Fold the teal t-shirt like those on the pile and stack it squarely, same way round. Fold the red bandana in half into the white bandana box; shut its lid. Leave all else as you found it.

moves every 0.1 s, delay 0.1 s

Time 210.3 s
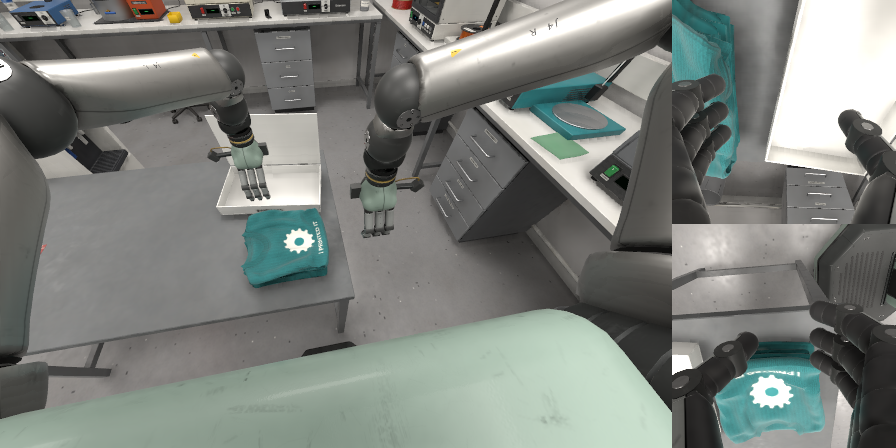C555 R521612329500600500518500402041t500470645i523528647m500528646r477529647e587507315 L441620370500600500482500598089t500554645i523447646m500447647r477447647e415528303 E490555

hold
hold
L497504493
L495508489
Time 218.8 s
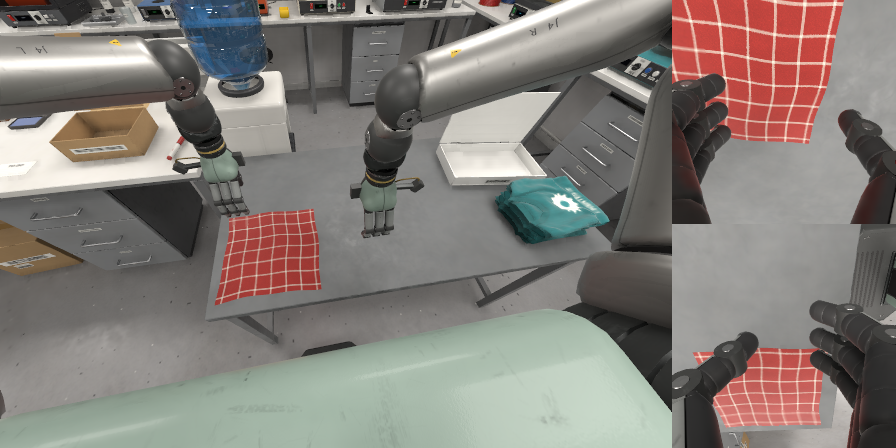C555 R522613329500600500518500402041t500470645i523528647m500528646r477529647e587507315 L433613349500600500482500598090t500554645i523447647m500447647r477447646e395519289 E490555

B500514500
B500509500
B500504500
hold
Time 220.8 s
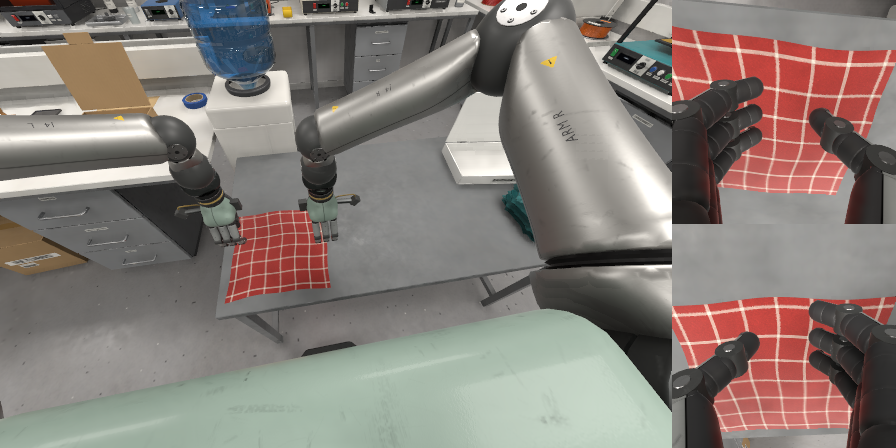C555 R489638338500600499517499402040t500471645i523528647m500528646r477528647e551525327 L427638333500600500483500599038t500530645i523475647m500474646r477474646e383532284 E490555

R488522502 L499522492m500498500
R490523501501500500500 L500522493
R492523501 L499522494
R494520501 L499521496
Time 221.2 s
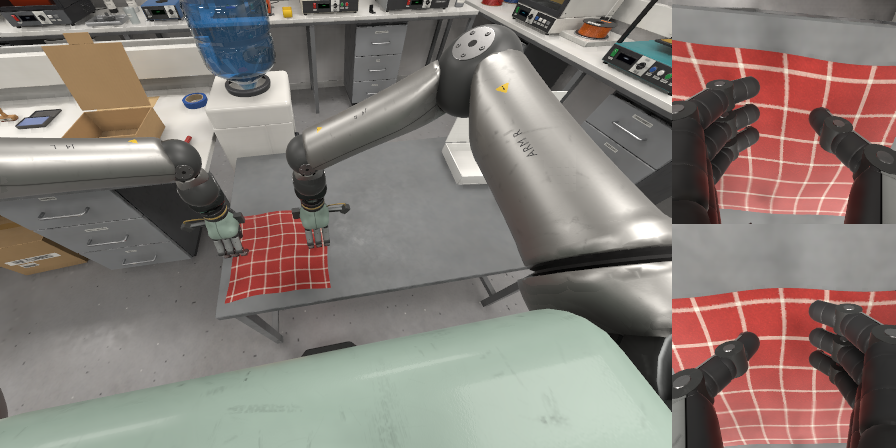C555 R484648339501600500517500401040t500471645i523528647m500528646r477528647e544533328 L426648330500600500483500599039t500530645i523473646m500473646r477472646e383537285 E490555

R496516500 L500517497
R499513500 L501513498
R501510499 L501510498
R501508499 L501507499
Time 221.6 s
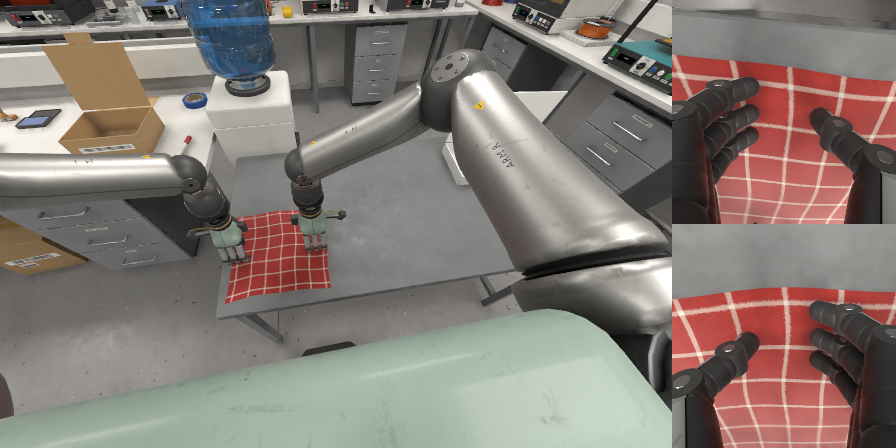C555 R483655340500600500517500401040t500471645i523528647m500528646r477528647e542538328 L426655329500600500483500599040t500530645i523472646m500472646r477472646e383541286 E490555

R501506499 L501506500
R501504499e498503500 L501504500
R501504499e498502500 L501502500
Re498503500 L501502499
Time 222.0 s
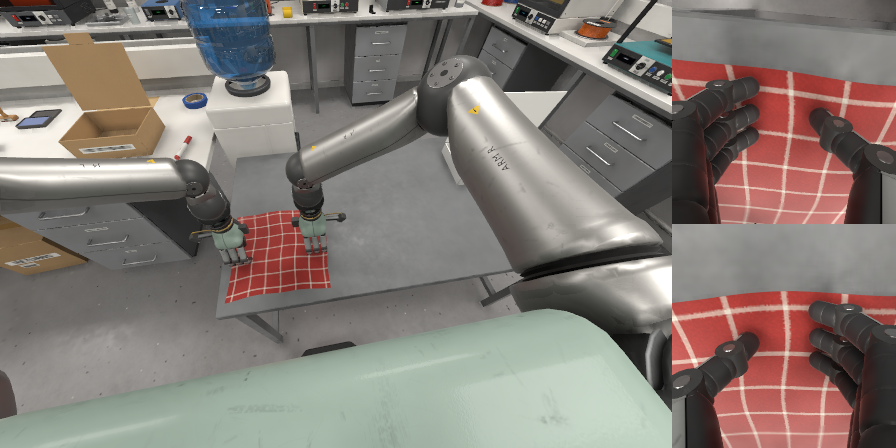C555 R483656340500600500517500401039t500471645i523527646m500528646r477528646e541539329 L426657330500600500483500599039t500530645i523472646m500472646r477472646e383542287 E490555

Rr500500501
Rm500500501
Lt500500499
Rt500501501i500499501m500499501r500499501 L501502499500500500500t500498499i500501500m500501500r500501500
Rt500504500i500496500m500496500r500496500 Lt500495500i500504501m500504501r500504501
Rm500495500 L501502500m500504500
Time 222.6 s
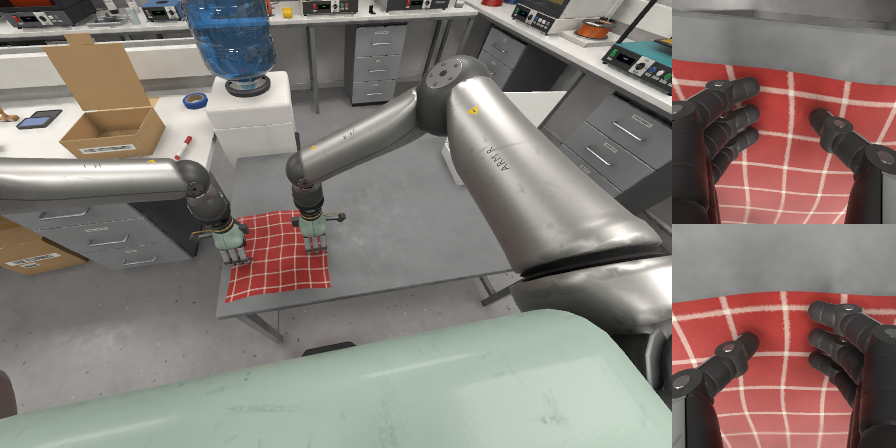C555 R483656340500600499517499401039t500471645i523527646m500527647r477527646e541539329 L426657330500600500483500599038t500529645i523473646m500473646r477472646e383542287 E490555

R501504500t500505500i500495500m500495500r500496500 Lt500496500i500504500m500504500r500504500
Rt500505500i500496500m500496500r500496500 Lt500495500i500505500m500505500r500505500
Ri500496500m500496500 Lt500495500m500505500r500505500
Rt500504500i500496500m500496500r500496500 Li500504500m500504500r500505500
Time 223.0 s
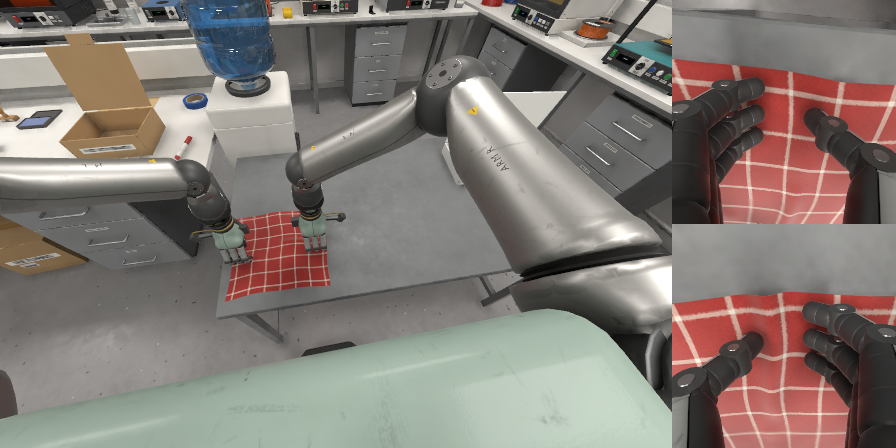C555 R483656340500600500517500401029t500476645i523522646m500522646r477523646e541539329 L426657330500600500483500599028t500524645i523478646m500478646r477477646e384542287 E490555

Rt500504501i500496501m500496501r500497501 Lt500495500i500504500m500504500r500505500
Rt500504501i500496501m500496501r500497501 Li500504500m500504500r500505500
Rt500504500i500496500m500496500r500497500 Lt500496500m500504500r500504500
Rt500505500i500495500m500495500r500496500 Lt500496500i500503500m500504500r500504500
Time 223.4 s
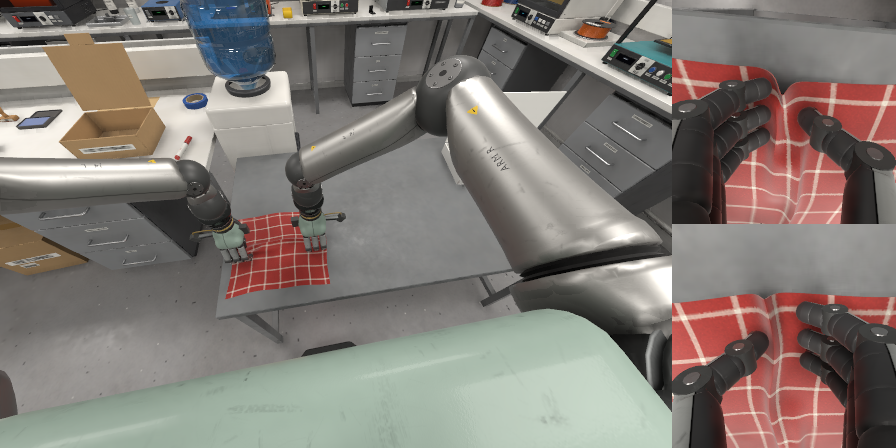C555 R483656340500600500517500401020t500479645i523517647m500517647r477519646e541539329 L426657330500600500483500599018t500519645i523483646m500483646r477483646e383542287 E490555

Rt500505500i500495500m500495500r500496500 Lt500496500i500503500m500504500r500504500
Rt500505500i500496500m500496500r500496500 Lt500496501i500503501m500504501r500504501
Rt500504500i500496500m500496500r500496500 Lt500496501i500503501m500504501r500504501
Rt500504500i500496500m500496500 Lt500496500i500503500m500504500r500505500
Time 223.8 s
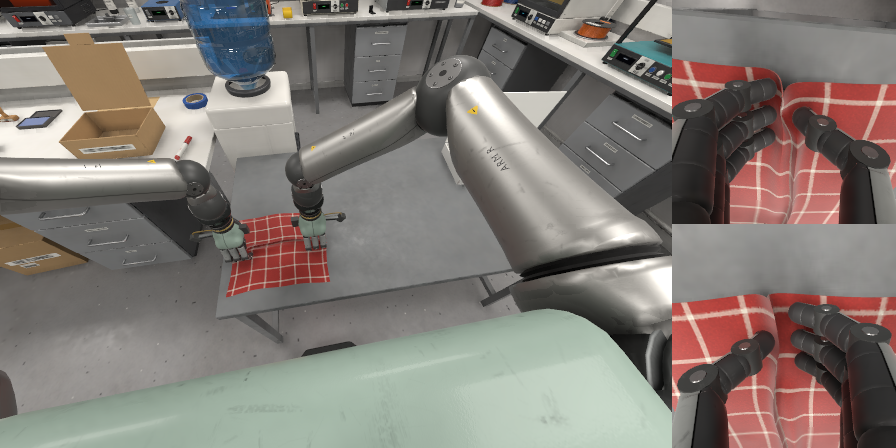C555 R483656340500600500517500401010t500485645i523512646m500512646r477514646e541539329 L426657330500600501483500599010t500515645i523486646m500488647r477488647e383542287 E490555

Rt500504501i500496501m500496501r500497501 L500503499t500495500i500504500m500505500r500506500
Rt500504501i500496501m500496501r500497501 Lt500495500i500504500m500505500r500506500
Rt500504500i500496500m500496500r500496500 Lt500495500i500504501m500505500r500505500
Rt500501500i500495500m500494500r500495500 Lt500499500i500504501m500506500r500506500
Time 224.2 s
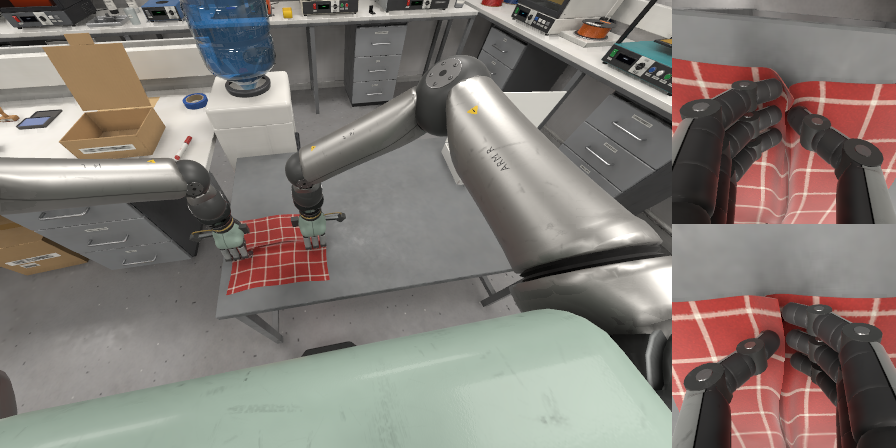C555 R483656340500600500517500401004t500488645i523507647m500509647r477510647e541539329 L426657330500600501483499599003t500511645i523490646m500491647r477494647e383542287 E490555

Ri500494500m500499500r500495500 Li500505500m500501499r500506499
Rt500500499r500496500 Lt500500499i500506499
Rm500500499r500495500 Li500506499
Rr500495500 Lt500499500i500503500r500501500
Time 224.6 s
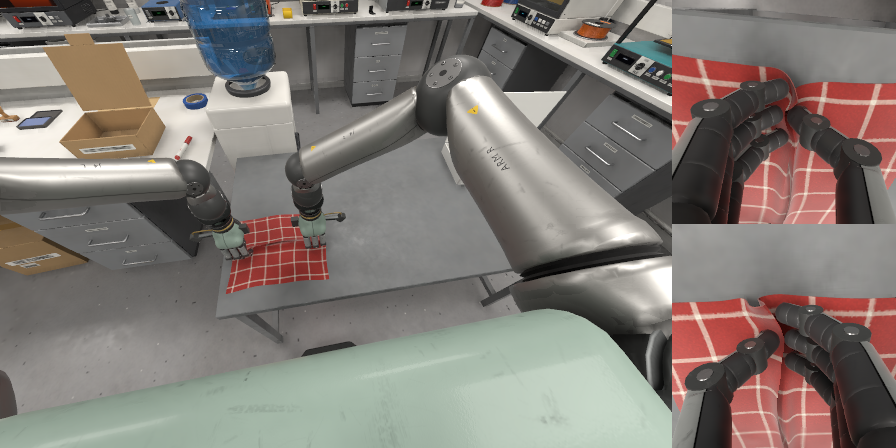C555 R483656340500600500517500401004t500487645i523502647m500508647r477505647e541539329 L426657331500600501483499599003t500512645i523496646m500491647r477499647e383542287 E490555

Ri500498500r500495500 Lt500490496i500503498m500506498r500504498
Rt500510496i500495498m500495498r500497498 Lt500481491i500507496m500510496r500509495
Rt500519491i500490495m500490496r500493496 Lt500475486i500510494m500514494r500512493
Rt500525487i500488493m500486494r500490494
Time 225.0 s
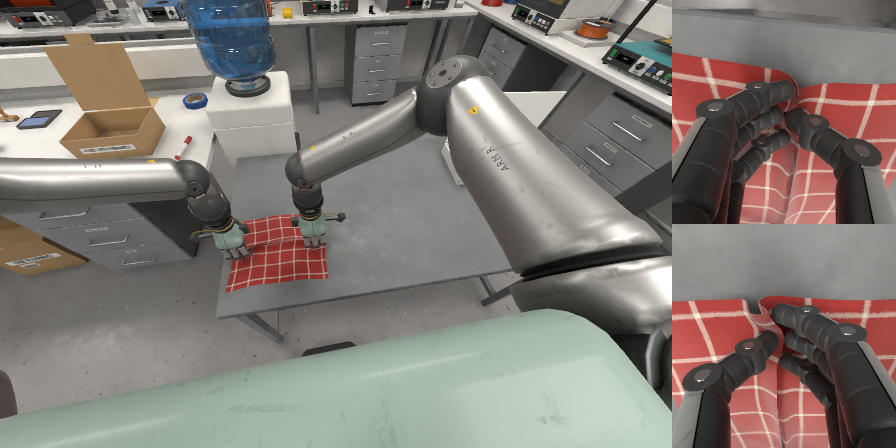C555 R482656340500600500517500401002t500488644i523499646m500508646r477501646e541539329 L426657330500600501483499599000t500508644i523501644m500492646r477502645e383543287 E490555

Rt500522488 Lt500479488
Ri500495497 Lr500509496
hold
Ri500499500 Li500500501
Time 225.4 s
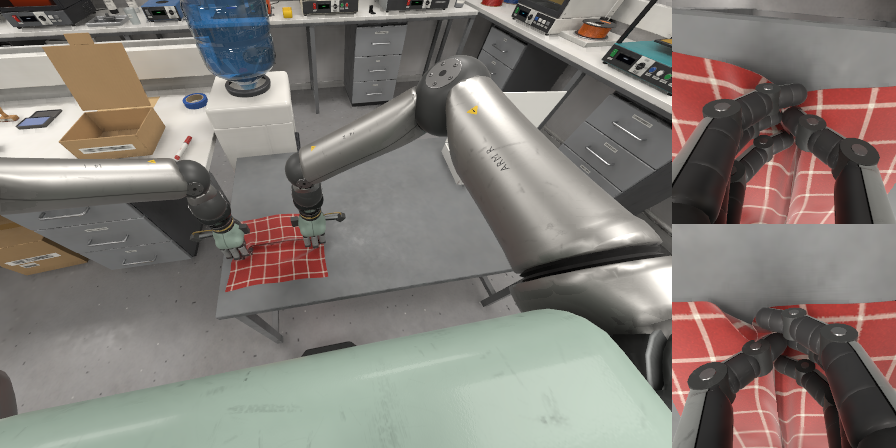C555 R482656340500600500517500401000t500493642i523489640m500509646r477497643e541539329 L426657330500600500483500599000t500508644i523507641m500491646r477503645e383542287 E490555

hold
R503500498 L499499498
R503494498 L499492498
R503486499t500515491 L499484499i500501499
R502480498t500511494 L500479499t500479488m500515494
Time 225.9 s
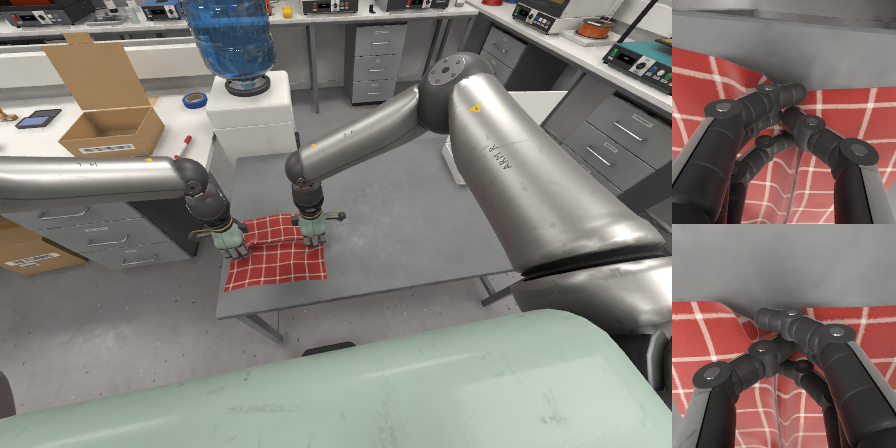C555 R483653340500600500517500402000t500500639i523488640m500508647r477495642e542536328 L426653330500600500483500599000t500507644i523507641m500491646r477504644e383540285 E490555

R502477499m500485494 L500477498e499486497
R502476499 L500476499e501485498
R502475500t500511494r500496499 L500475499
R502473500 L500473499
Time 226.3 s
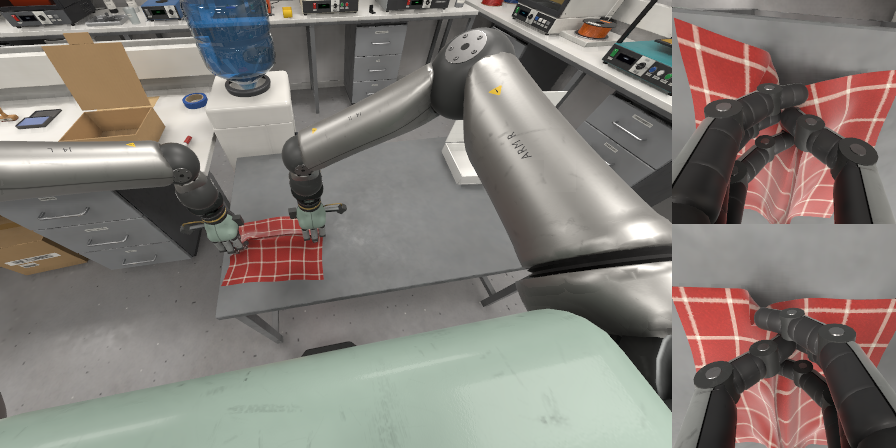C555 R483643340500600500517500402000t500500639i523488640m500509648r477495642e545530328 L426643330500600500483500599000t500507643i523508641m500490647r477504644e382534283 E490555

R502473500t500512493m500483492r500496498e503482496 L500473499
R502472500r500495498e503481495 L500471500
R503471500m500482492e505482495 L500470500
R503469502e506482495 L501469501500500501500
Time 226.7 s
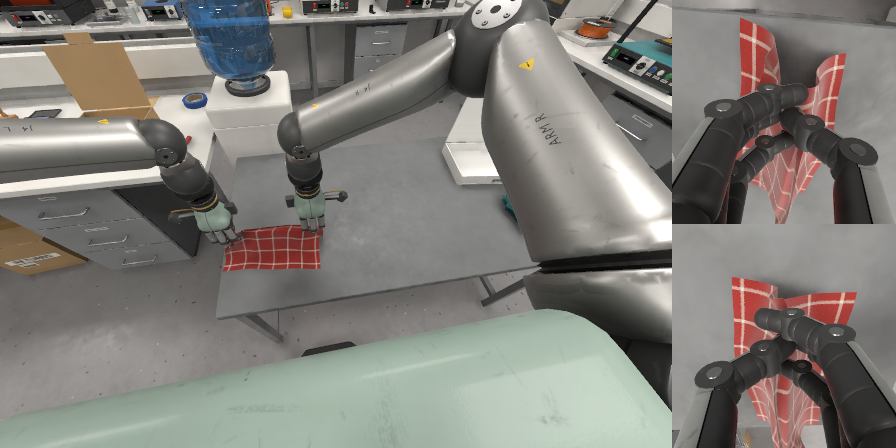C555 R483631340500600500518500402000t500500640i523488640m500510648r477494643e547521326 L426631330500600501483500599000t500507643i523508641m500490647r477504644e381528280 E490555

R504467504501501500500e507481494 L502467503501500501500
R505466506503501500500e508480493 L503465506503500501500
R506466509504500501500e508481492 L504465509503500501500
R507469512504500501500 L505468511504500501500
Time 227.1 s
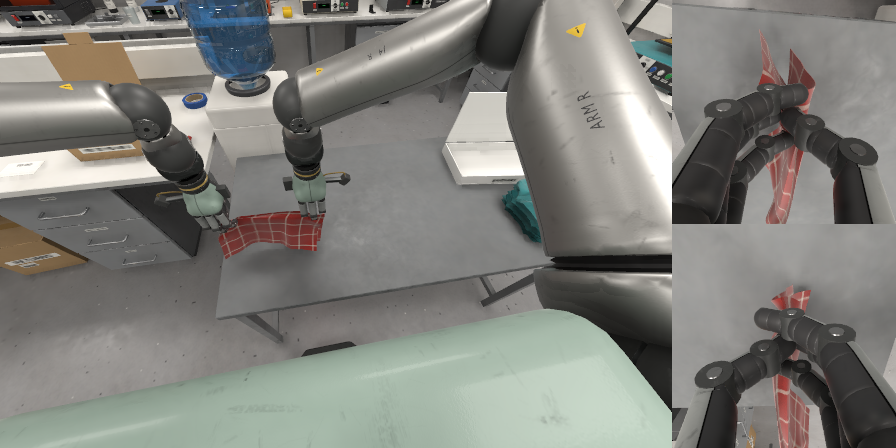C555 R484616343499600504517504402000t500500640i523488640m500510648r477494643e551512322 L427617333499600504483496599000t500507643i523508641m500490647r477504644e382520278 E490555

R508474514504500500500 L506473513504499501500
R509480515504500500500 L507480514504499501500
R509485517504500500500 L507485516504500501500
R510488518504501500500 L508488517504500501500
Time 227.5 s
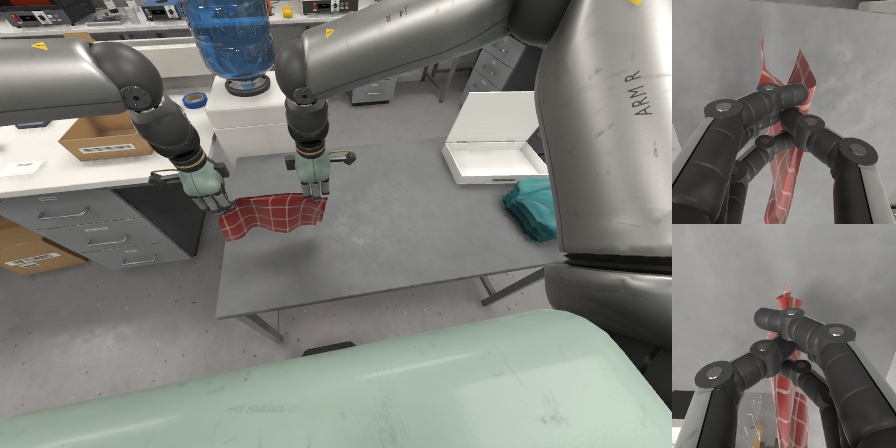C555 R487607350498599510518510402000t500500640i523488640m500509648r477494643e554507320 L429607339498599510483490598000t500507643i523508641m500490647r477504644e384516279 E490555

R511490520504501501500 L509489519504500501500
R513490521504500501500 L510490520504500501500
R514491522504500500500 L511491522504499501500e517494512
R514492524504500500500 L512492523504499501500
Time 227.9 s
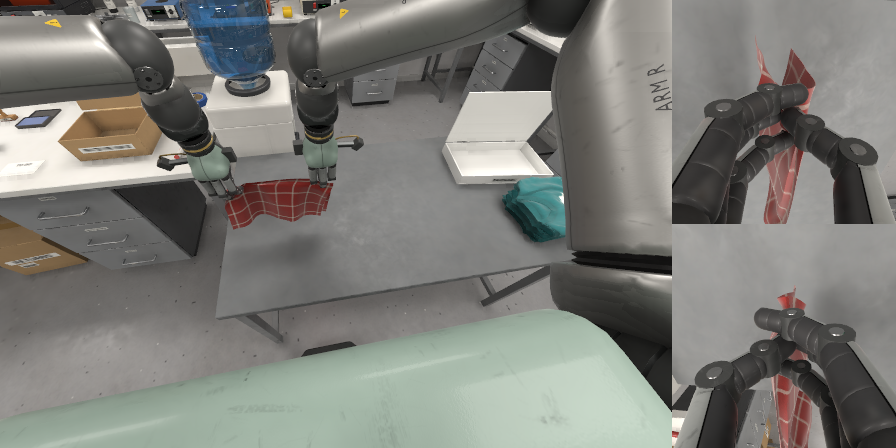C555 R491603359497599515517516403000t500500640i523488640m500509648r477494643e558505319 L434603349497599516483484597000t500507643i523508641m500490647r477504645e390514283 E490555

R514494525504500500500 L512493524504500501500
R514495525504500500500 L512495524503500501500
R512495524503500501500 L513495524503499500500m500517493
R512496523503500501500 L513496523504499500500m500518493
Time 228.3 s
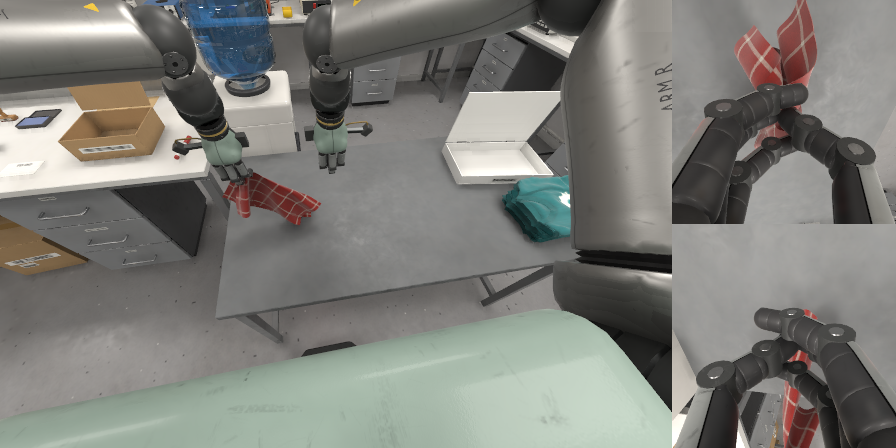C555 R497601370496598520517520404000t500502639i523488640m500510648r477490641e560506319 L438601360496598520483480596000t500504643i523508641m500489647r477511641e398513288 E490555

R511497521503499500500t500508496i500504501m500482493r500503501 L512497521504500500500
R511498520503499500500t500504499i500507503m500485494r500506502 L512497520503500500500
R510498519503500500500t500500501i500509504m500487495r500508503e499502501 L511498519503500501500
R509499517503500501500t500497502i500509504m500490496r500508503e500504502 L510499518
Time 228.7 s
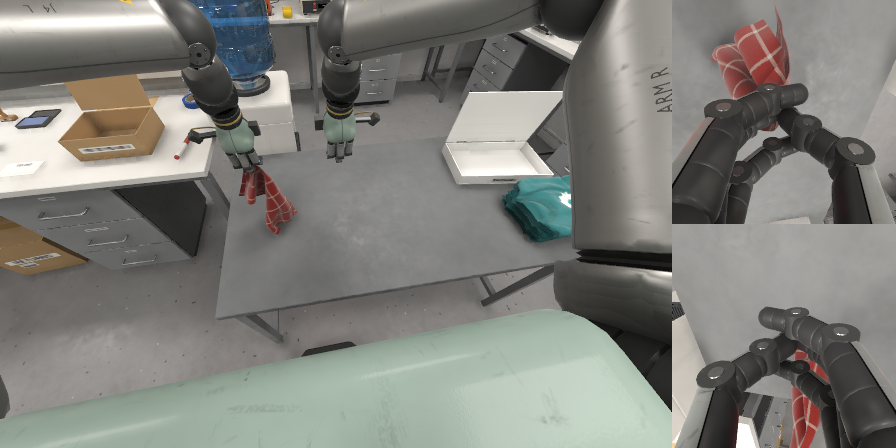C555 R501600380496597524518524405000t500501641i523494643m500510649r477495643e561506320 L443600369496597524483475595000t500504643i523508641m500489647r477512640e405514293 E490555

R507499512t500495502i500507503m500491497r500506503e501507504 L507499513502500500500
R504499506i500504501e500506504
R501499500t500495501i500503501m500493497r500503501
Rt500495502m500495498
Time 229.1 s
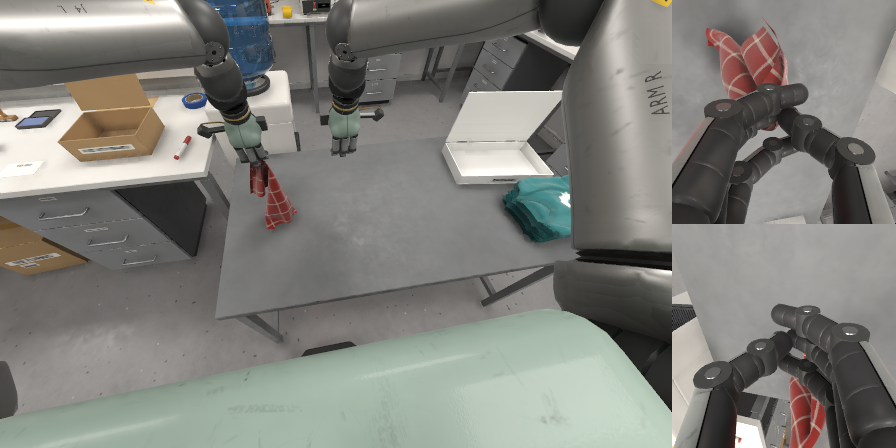C555 R503600384495597525518526405000t500497642i523501645m500509649r477501646e562508320 L445600373496597526483474595000t500504643i523508641m500489647r477512640e407514294 E490555

hold
Rt500497501
Ri500501500
Rm500496498 L500500500
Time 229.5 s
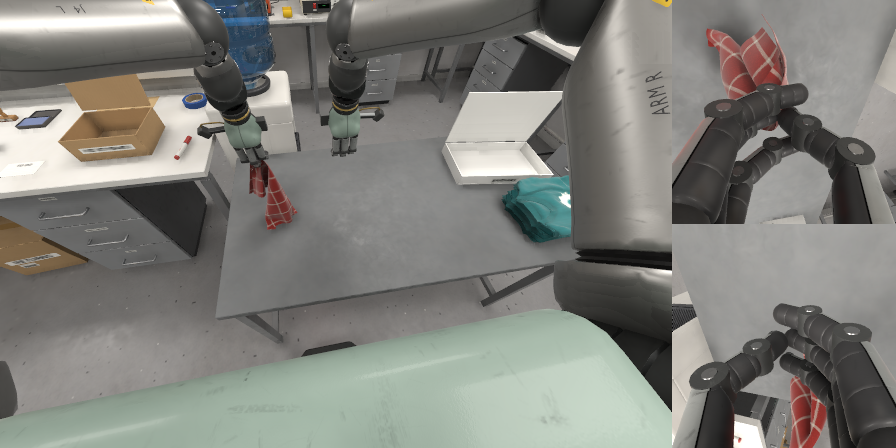C555 R503600384495597525518526405000t500494643i523502646m500508648r477502646e562508320 L445600373496597526483474595000t500504643i523508641m500489647r477512640e407514294 E490555

hold
L500499499
hold
hold
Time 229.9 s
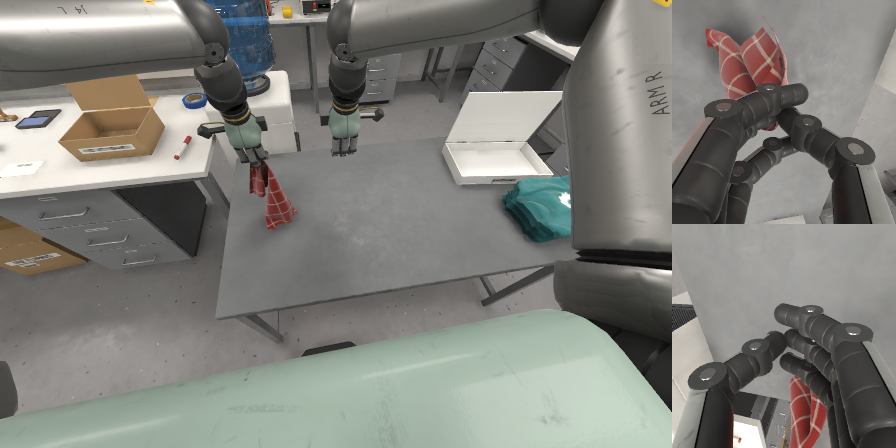C555 R503600384495597525518526405000t500493643i523502646m500507648r477502646e563508320 L445600373496597526483474595000t500504643i523508641m500489647r477512640e408515294 E490555

hold
hold
hold
Rm500496498
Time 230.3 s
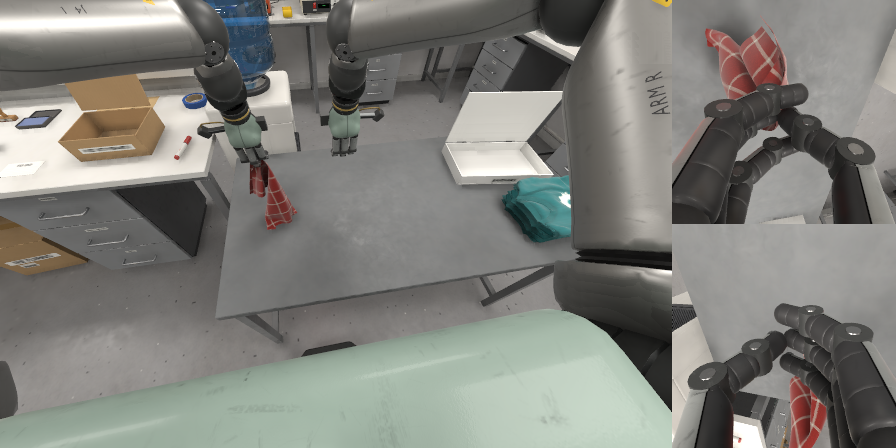C555 R503600384495597525518526405000t500493643i523502646m500507648r477502646e563508320 L445600373496597526483474595000t500504643i523508641m500489647r477512640e408515294 E490555

hold
R503498498t500497501i500503501m500500499r500504501 L502496498
R509496498499500500500t500485503i500516502m500511500r500516502 L504490497499500500500
R514494497498501499500t500475503i500530502m500525501r500530502 L507485496498500500500
R517493496498501499500t500473501i500524500m500528499r500524500 L509482495498500500500
R519493496498500500500t500478500i500522499m500521499r500522499 L511481495498501500500
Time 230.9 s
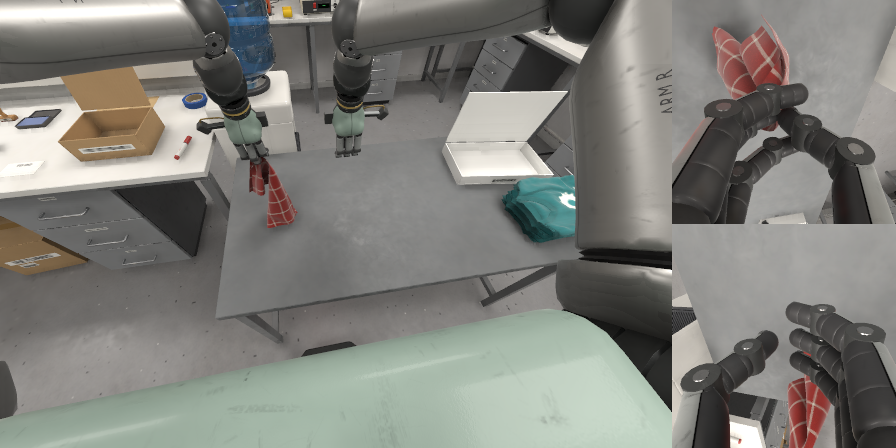C555 R507599383496597524517524404027t500478645i523522648m500522648r477522648e566507319 L447596372496597524482476595000t500504643i523508641m500489647r477512640e410512294 E490555

R521493496497500500500t500487499i500512499 L512480495497501500500e517488500
R522494496e516505500 L513479495497500500500e521484499
R524495495497500500500e518507501 L515480495497500500500e521485499
R526496494497500499500t500499500r500501500 L517483494497500499500e519490501
